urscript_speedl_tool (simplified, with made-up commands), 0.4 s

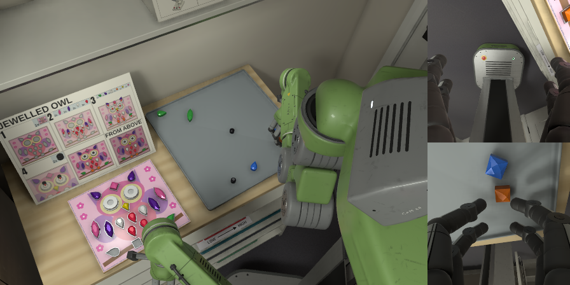R 310 1179 782, 5 98 -20, 95 2 30, 30, tips 18 -23 147, 18 23 147, -18 23 147, -18 -23 147. L -66 1088 287, 0 100 0, 11 0 99, 126, tips 18 74 147, 18 -74 147, -18 -74 147, -18 74 147. Base. Camera 1224, 4 84 54, 100 -5 0

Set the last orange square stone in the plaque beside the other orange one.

right: speedl(in_tool([0.003, 0.010, 0.010, -0.01, 0.00, -0.06]), a=5)
right: rq_move(195)
right: set_thumb([0.000, 0.000, 0.000])
right: set_index([0.000, 0.000, 0.000])
right: set_middle([0.000, 0.000, 0.000])
right: set_ring([0.000, 0.000, 0.000])
left: speedl(in_tool([0.000, 0.000, 0.000, 0.00, 0.00, 0.00]), a=5)
left: rq_move(0)
left: set_thumb([0.000, 0.000, 0.000])
left: set_index([0.000, 0.000, 0.000])
left: set_middle([0.000, 0.000, 0.000])
left: set_ring([0.000, 0.000, 0.000])
set_base([0.000, 0.000, 0.000])
